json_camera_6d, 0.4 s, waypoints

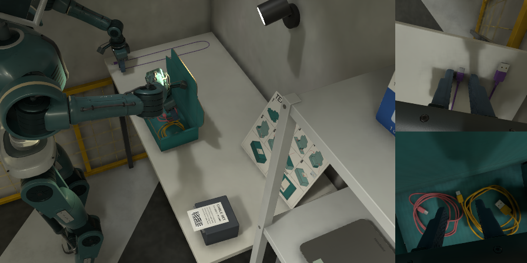R -97 -73 1697, 25 57 78, 41 67 -62, 44. L -346 -293 1960, 0 67 74, -39 -68 62, 24. Base. Camera 2072, 0 -68 -73
{"right": {"position": [-0.097, -0.073, 1.697], "rotation": [0.878, -0.474, 0.063, 0.408, 0.673, -0.617], "gripper": 0.044}, "left": {"position": [-0.346, -0.293, 1.960], "rotation": [-0.921, 0.290, -0.262, -0.391, -0.682, 0.618], "gripper": 0.024}, "base": [0.000, 0.000, 0.000]}

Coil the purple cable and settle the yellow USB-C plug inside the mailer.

{"right": {"position": [-0.094, -0.071, 1.701], "rotation": [0.878, -0.475, 0.062, 0.407, 0.674, -0.616], "gripper": 0.035}, "left": {"position": [-0.346, -0.292, 1.961], "rotation": [-0.919, 0.292, -0.265, -0.395, -0.681, 0.617], "gripper": 0.000}, "base": [0.000, 0.000, 0.000]}
